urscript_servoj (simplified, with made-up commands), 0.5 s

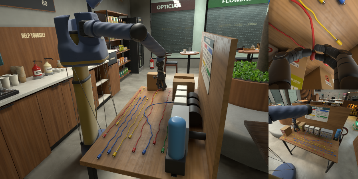R joints 86 39 -114 102 -61 -13 40, 735 -225 83, 9 1 -100, -36 93 -2, 6, tips 0 -16 157, 15 12 160, -15 15 160. Torso joints 917. Base. Camera 543 -1743 637, -5 94 -34, 100 4 -5
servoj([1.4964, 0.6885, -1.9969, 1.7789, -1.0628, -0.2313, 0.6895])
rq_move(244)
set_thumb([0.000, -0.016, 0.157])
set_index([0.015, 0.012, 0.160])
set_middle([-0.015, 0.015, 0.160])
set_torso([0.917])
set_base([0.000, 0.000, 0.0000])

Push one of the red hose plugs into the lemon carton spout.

servoj([1.4607, 0.6987, -1.9507, 1.7483, -1.1140, -0.2666, 1.1079])
rq_move(255)
set_thumb([0.000, -0.006, 0.152])
set_index([0.015, 0.003, 0.155])
set_middle([-0.015, 0.005, 0.155])
